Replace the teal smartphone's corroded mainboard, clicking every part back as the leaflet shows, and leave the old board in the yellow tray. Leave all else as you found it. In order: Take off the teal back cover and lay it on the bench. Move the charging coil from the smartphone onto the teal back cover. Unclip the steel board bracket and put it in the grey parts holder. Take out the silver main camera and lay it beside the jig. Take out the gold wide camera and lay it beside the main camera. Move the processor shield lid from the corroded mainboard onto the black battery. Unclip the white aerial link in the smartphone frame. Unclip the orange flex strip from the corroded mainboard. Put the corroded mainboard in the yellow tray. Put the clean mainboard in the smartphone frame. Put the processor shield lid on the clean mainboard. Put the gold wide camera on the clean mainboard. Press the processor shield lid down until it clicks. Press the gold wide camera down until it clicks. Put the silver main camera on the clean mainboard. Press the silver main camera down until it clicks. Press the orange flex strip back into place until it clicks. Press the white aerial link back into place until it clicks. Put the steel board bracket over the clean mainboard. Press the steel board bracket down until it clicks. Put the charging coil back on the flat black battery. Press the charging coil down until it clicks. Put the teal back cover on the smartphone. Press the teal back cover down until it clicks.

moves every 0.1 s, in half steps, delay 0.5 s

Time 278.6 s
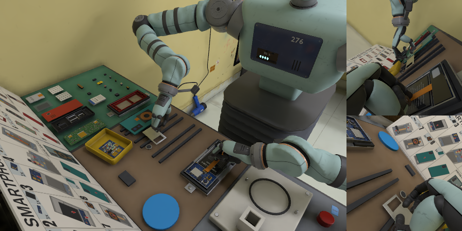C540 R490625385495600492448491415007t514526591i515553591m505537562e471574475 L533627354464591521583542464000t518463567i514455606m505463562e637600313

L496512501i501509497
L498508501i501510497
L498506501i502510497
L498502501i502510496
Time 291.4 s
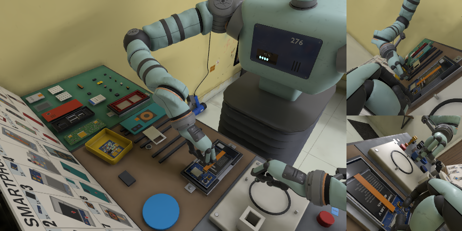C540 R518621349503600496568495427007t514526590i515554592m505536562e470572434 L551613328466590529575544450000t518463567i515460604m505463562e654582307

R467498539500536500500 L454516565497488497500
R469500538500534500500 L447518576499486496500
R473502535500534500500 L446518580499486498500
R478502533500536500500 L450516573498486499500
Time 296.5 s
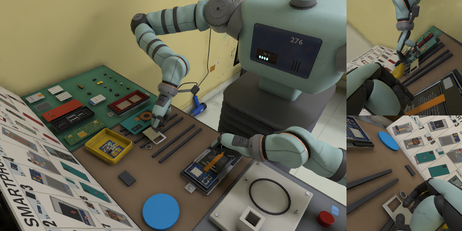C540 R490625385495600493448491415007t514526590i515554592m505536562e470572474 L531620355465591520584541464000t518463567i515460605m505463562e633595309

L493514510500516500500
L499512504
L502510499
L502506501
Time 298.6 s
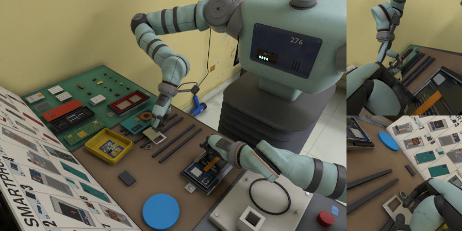C540 R490625385495600493448491415007t514526590i515554592m505536562e470572474 L526626360474591532567541437000t518463567i515459605m505463562e620592307

L499500498
hold
Li500501500
Li500502499
hold
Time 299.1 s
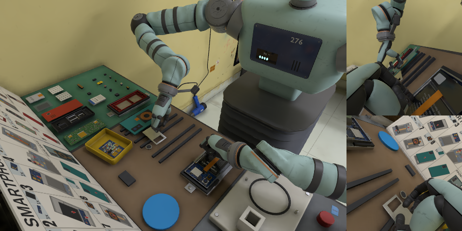C540 R490626385495600493448491415007t514526590i515554592m505536562e470572474 L526626360474591532567540437000t518463567i514459605m505463562e620592307

L500498500i500501500
Li500501500
hold
Li499499500
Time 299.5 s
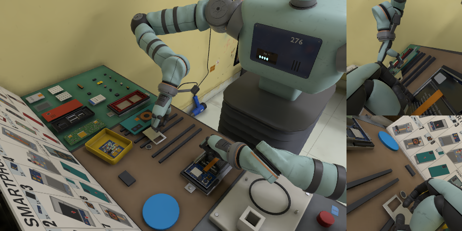C540 R490625385495600493448491415007t514526590i515554592m505536562e470572474 L526626360474591532567541437000t518463567i514460605m505463562e620592307

hold
L502496499
L501492502i500501499
L501492504494500495500i500501500
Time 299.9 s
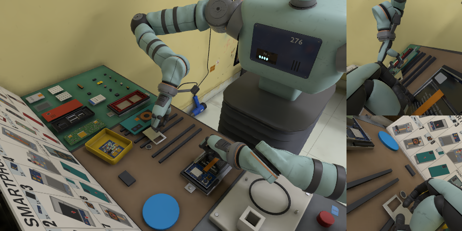C540 R490625385495600493448491415007t514526590i515554592m505536562e470572474 L526626359474591532567541437000t518463567i515461604m505463562e620592307

L501492504490500488500i500501500
L501494504487500483500i500501500
L500494506484502480500i500499500
L500494506481502478500
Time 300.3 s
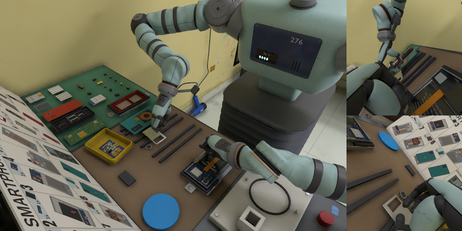C540 R490626385495600493448491415007t514526590i515554592m505536562e470572474 L526626359474591532567540437000t518463567i514460604m505463562e620592307

L499496504482500480500
L501498504i500500501
L503500503497500497500i500502500
L502502501i500501500
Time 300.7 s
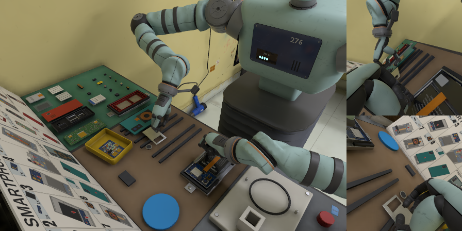C540 R490625385495600493448491415007t514526590i515554592m505536562e470572474 L526625360484596524570529435000t518463567i515461604m505463562e616587305

L502504499
L502504499i500499500
L502506499
L502510499i500498501
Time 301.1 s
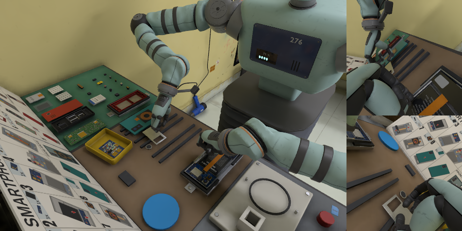C540 R490626385495600493448491415007t514526590i515554592m505536562e470572474 L526625360495599515572514432000t518463567i515460605m505463562e608580304

L502512499i500499500
L504514499i499497501
L504516499
hold
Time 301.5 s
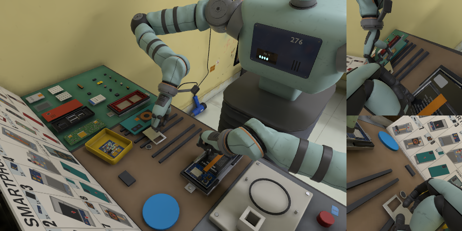C540 R490625385495600493448491415007t514526590i515554592m505536562e470572474 L526626360494599515572514432000t518463567i515462604m505463562e608581304

hold
hold
Li499496501
L504512499
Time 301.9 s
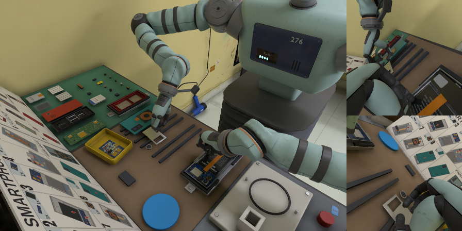C540 R490625385495600493448491415007t514526590i515554592m505536562e470572474 L526626361494599515572515432000t518463568i515462604m505463562e608581304

L502510499
L502506499i499493502
L504504499
L502500499i499492502
L502498499i499494502
L502496501
L502492501i499494501
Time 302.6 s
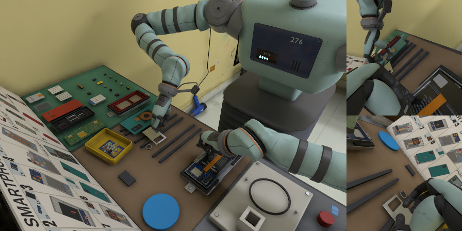C540 R490626385495600493448491415007t514526590i515554592m505536562e470572474 L526626361494599515572514432000t518463568i515462604m505463562e608581304

L502486501i499497500
L501478502i499499500
L501476502i500501500
L502478501i500501500
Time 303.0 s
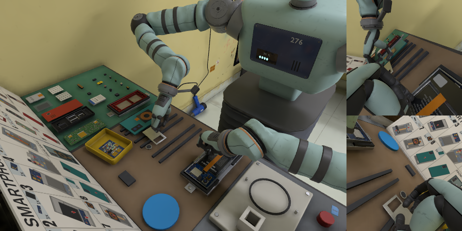C540 R490626384495600493448491415007t514526590i515554592m505536562e470572474 L526626360495599515572514432000t518463568i515460604m505463562e608581304

L502484499
L502492499
hold
hold
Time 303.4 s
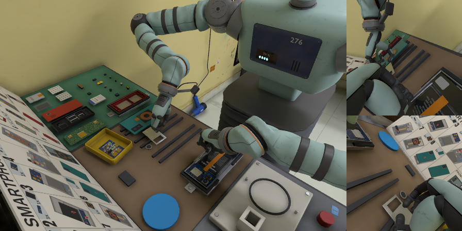C540 R490625385495600493448491415007t514526590i515554592m505536562e470572474 L526623360495599514572514432000t518463567i514459605m505463562e608579304

L521498500504490507500
L542498500508480514500
L556498498509476518500
L562498499512472519500
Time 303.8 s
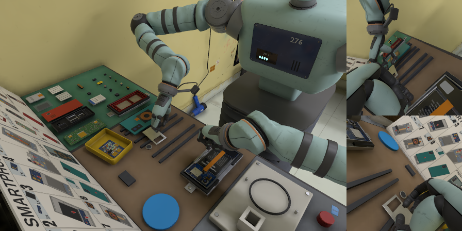C540 R490625385495600493448491415007t514526590i515554592m505536562e470572474 L526620360495599515572514432000t518463567i514459605m505463562e608577303

L563498501512472519500
L559500502511474518500
L544510502508478514500
L530522502505486511500
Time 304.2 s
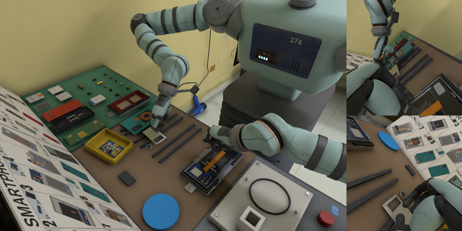C540 R490625385495600492448491415007t514526590i515554592m505536562e470572474 L532620360484597518578524442000t518463567i514459605m505463562e620580302

L515522502504494505500
L504514501
L501510502
L502508501
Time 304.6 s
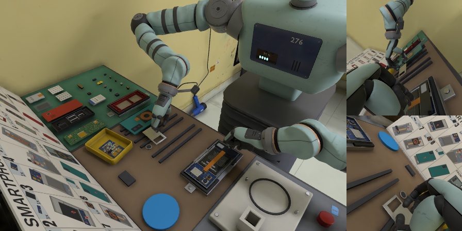C540 R490625385495600492448491415007t514526590i515554592m505536562e470572474 L543620360469593521583537459000t518463567i514459605m505463562e637586305

L505502503
L505498503
L505494503
L502492501i500501500
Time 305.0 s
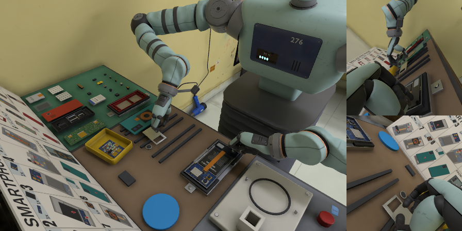C540 R490625384495600493448491415007t514526590i515554592m505536562e470572474 L545625360465591521584541464000t518463567i514459605m505463562e645592309

L501486502
L501480502
L502474501
L502472501
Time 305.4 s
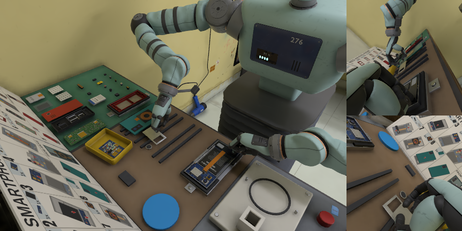C540 R490625385495600493448491415007t514526590i515554592m505536562e470572474 L546625360465591521584541464000t518463567i514459605m505463562e646592309

L501482502
L501492502
hold
hold
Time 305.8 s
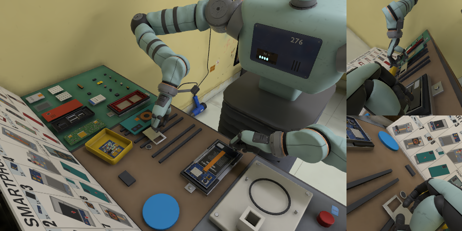C540 R490626384495600493448491415007t514526590i515554592m505536562e470572474 L546622361465591521584541464000t518463567i514460604m505463562e646590308

L503514497502498508500
L503528495504498515500
L501524496506500513500
L502514499
L500508500501500502500
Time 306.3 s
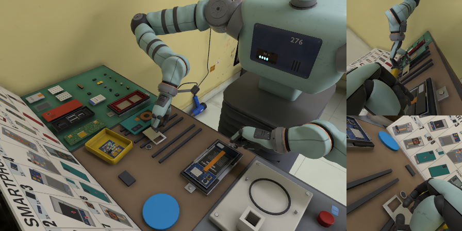C540 R490626385495600493448491415007t514526590i515554592m505536562e470572474 L546620361465591521584541464000t518463567i514460604m505463562e645589308

R501498502 L501506502
hold
hold
hold
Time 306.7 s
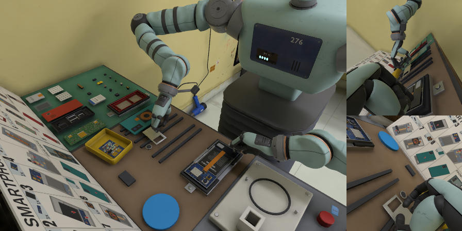C540 R490625385495600493448491415007t514526590i515554592m505536562e470572474 L546624360458588524581548465000t518463567i514460604m505463562e649592310

L502498501
hold
L503498503
L505498503
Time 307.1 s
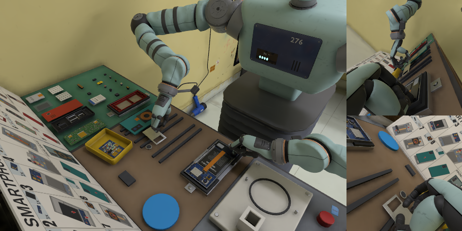C540 R490626385495600493448491415007t514526590i515554592m505536562e470572474 L546626360458587524580548466000t518463567i514460605m505463562e649593311

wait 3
L501500502
hold
L502500501
L502502501
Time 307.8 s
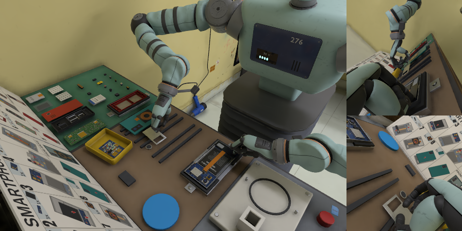C540 R490626385495600493448491415007t514526590i515554592m505536562e470572474 L546626360458587524580548466000t518463567i514459605m505463562e650593311

hold
L503502503
Li500502499
L503500503
hold
Li500501500
hold
Li500502500
L501500504i501505498
hold
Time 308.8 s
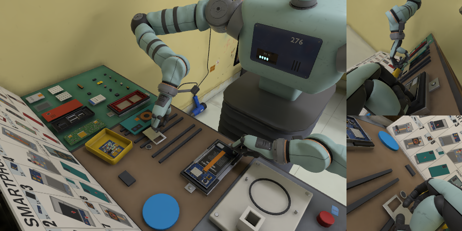C540 R490626385495600493448491415007t514526590i515554592m505536562e470572474 L547626360458587524580549466000t518463567i514458605m505463562e650593311

hold
L501498502i501503499
L501494502
L501488504
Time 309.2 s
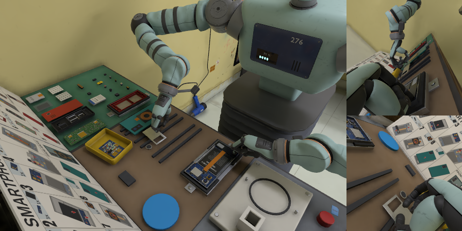C540 R490626385495600493448491415007t514526590i515554592m505536562e470572474 L547626360458587524580549466000t518463567i514457605m505463562e650593311

L499484504i500503499
L490480509497500497500i500501500
L480478516496500493500i500499500
L475482522497500490500
L475488522495500489500
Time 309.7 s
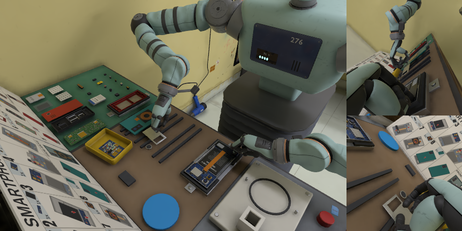C540 R490626385495600493448491415007t514526590i515554592m505536562e470572474 L547625360458587524580548466000t518463567i515460604m505463562e650593311

L485492515
Li499500500
hold
Li500499500
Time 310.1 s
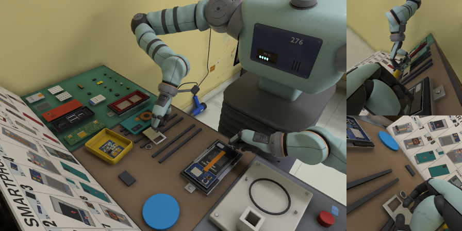C540 R490625385495600493448491415007t514526590i515554592m505536562e470572474 L544622362460589523582546465000t518463567i515460604m505463562e646594311

Li500498501
L500502500e501506504
L500506500i500499500
L502512501i499498501
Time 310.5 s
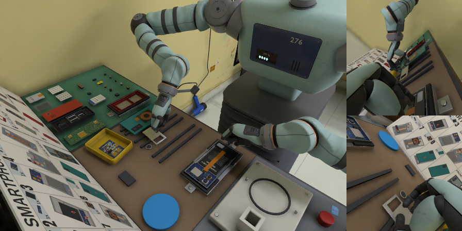C540 R490626385495600493448491415007t514526590i515554592m505536562e470572474 L541621365465591521584541464000t518463568i515462604m505463562e639596310

L502516501i499499500
L502514501
L502508501
L502506501
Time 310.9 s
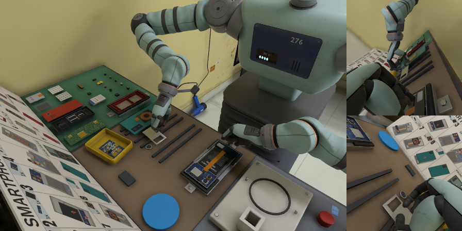C540 R490626385495600493448491415007t514526590i515554592m505536562e470572474 L541622365465591521584541464000t518463568i515461604m505463562e639597311

L504506499i500499501
L506508498
L504512499i500498501
L504516499
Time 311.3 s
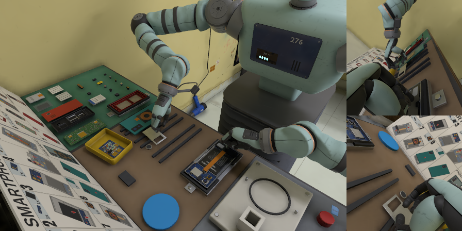C540 R490626385495600493448491415007t514526590i515554592m505536562e470572474 L541625365464591521584541464000t518463568i515462604m505463562e640599312

L504520499
hold
Li500503499
L498518501499500496500
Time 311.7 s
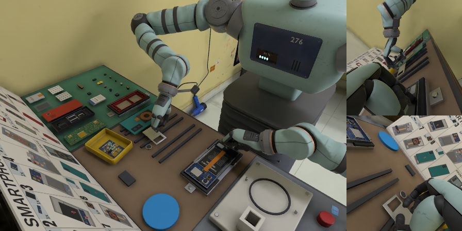C540 R490625385495600493448491415007t514526590i515554592m505536562e470572474 L542626365464591521584541464000t518463567i515460605m505463562e641599312

Li500504499
L498516501
L496512501i501504499
L496510501i501505498
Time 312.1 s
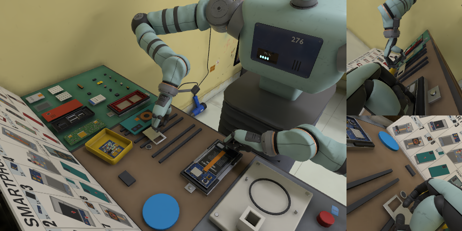C540 R490626385495600493448491415007t514526590i515554592m505536562e470572474 L543626364463591521583542464000t518463567i514457606m505463562e642598312

L496508501i501505498
L496504501
L498502501i501505498
L498500501
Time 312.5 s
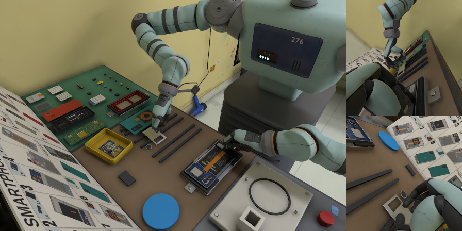C540 R490626385495600493448491415007t514526590i515554592m505536562e470572474 L542626365464591522583542464000t518463567i514457605m505463562e642598312

L499498502i500504499
L501496502
L501492502i500504499
L500484500i500501500
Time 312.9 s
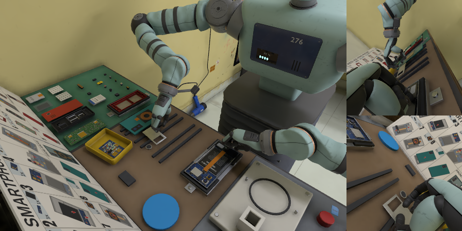C540 R490626385495600493448491415007t514526590i515554592m505536562e470572474 L541626365464591521584541464000t518463567i515460604m505463562e641598312

L501478502i500499500
L502476501i499497501
L502478501i499497501
L501486502
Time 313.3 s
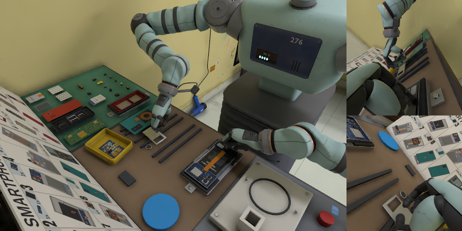C540 R490626385495600493448491415007t514526590i515554592m505536562e470572474 L541625365465591521584541464000t518463567i515463604m505463562e640598312

hold
Li500499500
hold
R502500499500502500500
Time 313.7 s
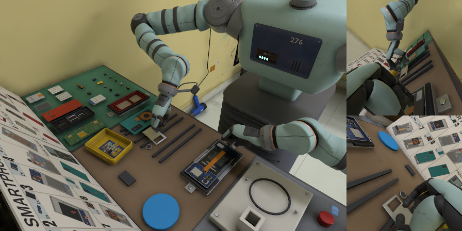C540 R490625385495600493448491415007t514526590i515554592m505536562e470572474 L541621365465591521584541464000t518463567i515461604m505463562e639597311

R505510496500512500500 Li500501500
R509520493498524501500 Li500502500
R509522493499524502500e506542471 Li500501500
R509518493499518502500 Li500499500
R505512496
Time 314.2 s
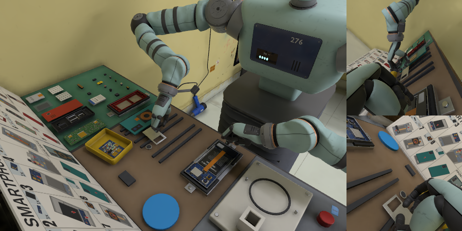C540 R490626385495600493448491415007t514526590i515554592m505536562e470572474 L541620365465591521584541464000t518463567i515460604m505463562e639596310

R504510501 Li500499500
R502504501 L502496501
Li500499500
R500498500500502500500
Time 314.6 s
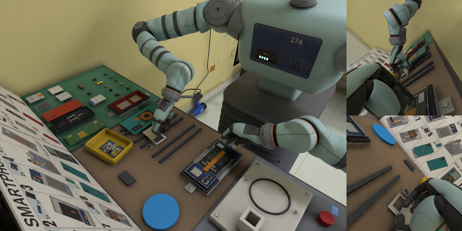C540 R491630383494600493437491423007t514526590i515554592m505536562e471579470 L541620365465591521584541464000t518463567i515461604m505463562e639596310

Li500499500
Li500499500
R502496501t500502500i500497500
Rt501504500i501495500 Li500499500
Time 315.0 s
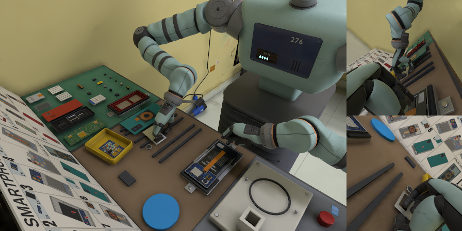C540 R491632383493599492435490425007t514526590i515554592m505536562e472582468 L541620365465591521584541464000t518463568i515462604m505463562e639596310

Rt500504500
Ri501495500 Li500499500
Rt500502500i501495500
Rt500502500i500495500
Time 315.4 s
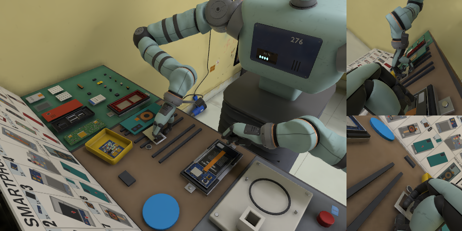C540 R491632383493599492434490426007t514526590i515554592m505536562e472583468 L541620365465591521584541464000t518463568i515463603m505463562e639596310

Rt500503500i500495499
Rt500499500i500499499
Rt501502499i501497498m500500499
Rt501502498i501496497m500500497
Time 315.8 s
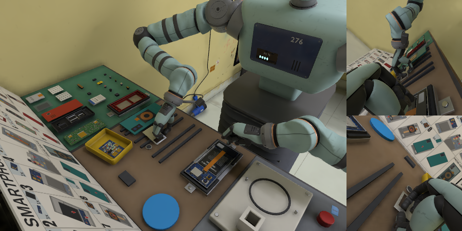C540 R491632383493599492434490426000t515530590i516547592m505536562e472583468 L541620365465591521584541464000t518464568i515463603m505463562e639596310

Rt501503498
Rm500500497
Rm500500497
Rt500503499
hold
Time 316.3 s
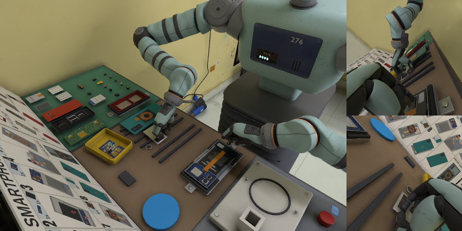C540 R491632383493599492434490426000t515530590i516546592m505536562e472583468 L541620365465591521584541464000t518464568i515463603m505463562e639596310

Rm500500498 L501498498
R501492502 L506494486500502500500
R501486502 L510492470501504502500
R502480501 L516488447501508502500
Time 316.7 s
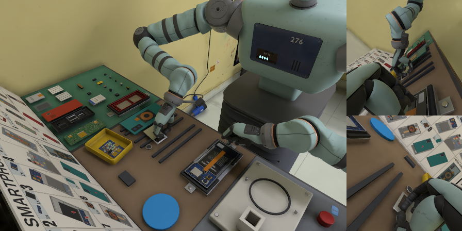C540 R491632383493599493434490426000t515530590i516546592m505537558e472583468 L541620365465591521584541464000t518464568i515463603m505463562e639596310

R504474499 L523484427501512502500e528398461
R508460491 L525480414502512501500e530394468
R516452483 L525478405502510501500e536428488
R537466462500498500500 L523478408501510502500
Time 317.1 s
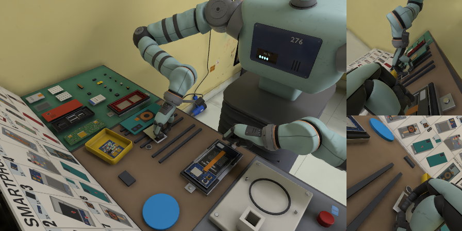C540 R491631383493599492434490426000t515530590i516546592m505537556e472582468 L542620363465591521583541463000t518464568i515463603m505463562e640594309

R554484441 L523480421501512504500
R560494433e516542396 L518484441501510504500
R562496432e522534396 L514488461501506502500
R562496432 L507492481500504500500
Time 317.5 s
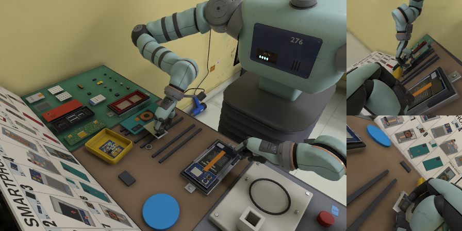C540 R493624381493599492434490426000t515530590i516545591m505537556e470580465 L547616343466591525580542456000t518464568i515463603m505463562e649572302

R560494433498498501500
R560494435
R560496435
R559498437e544506423
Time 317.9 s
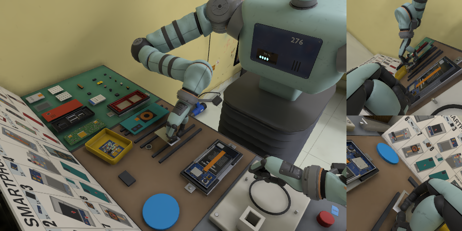C540 R504622369493600493434490425000t515530590i516545591m505537556e472586449 L551613330466590528576544452000t518464568i515463603m505463562e653572304

R551500446
R532514466
R513528488
R502520501
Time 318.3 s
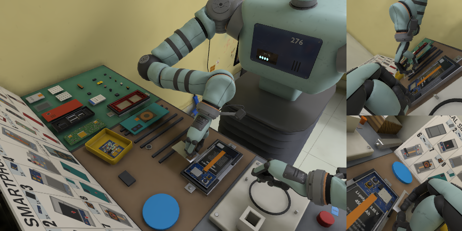C540 R519622351493599493435490425000t515530590i516545591m505537556e483593424 L551613328466590528575544451000t518464568i515463603m505463562e654572304

hold
R499498502
R499498502500498500500t500504498i500498500m500501499
hold
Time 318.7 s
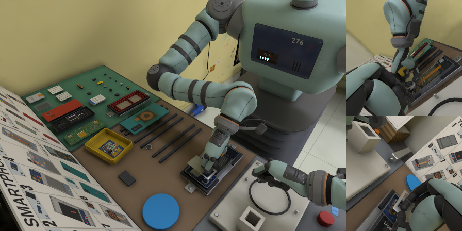C540 R526625343493599493435490425000t515530590i516545591m505537556e490595415 L551613328466590528575544451000t518464568i515463603m505463562e654572304

hold
hold
Ri501496498
hold
